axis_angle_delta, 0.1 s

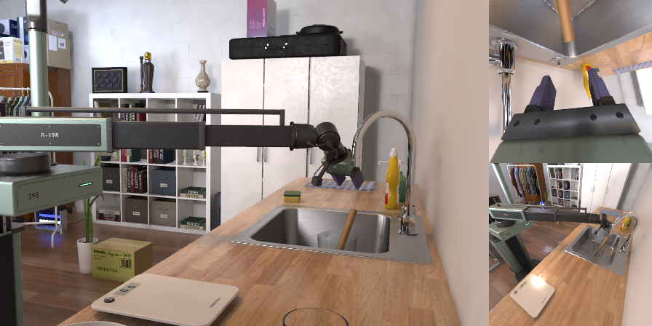R 903 425 1053, 32 56 -76, -87 50 0, 56. Base. Camera 1034 -949 1252, -33 94 -11, 94 33 1

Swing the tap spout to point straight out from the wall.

position: 0.0 0.0 0.5; rotation: -0.91 0.40 -0.03 0.4
